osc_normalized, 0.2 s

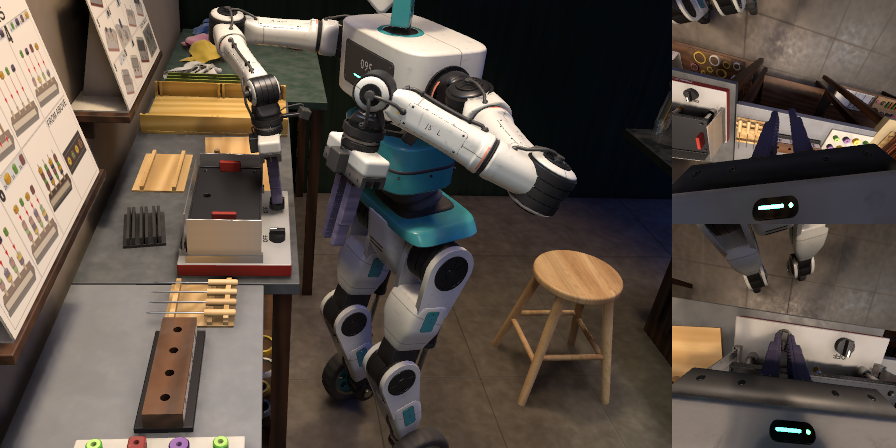R 331 -49 73, -12 5 -99, 38 92 0, 11. L 398 349 213, 21 0 -98, 0 100 0, 19. Base. Camera 881 1189 806, -43 -75 -51, -88 47 7

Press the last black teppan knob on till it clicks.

[0.000, -0.001, -0.018, 0.000, 0.000, 0.000, 1.00, 0.000, 0.000, 0.000, 0.000, 0.000, 0.000, 0.70, 0.000, 0.000, 0.000]
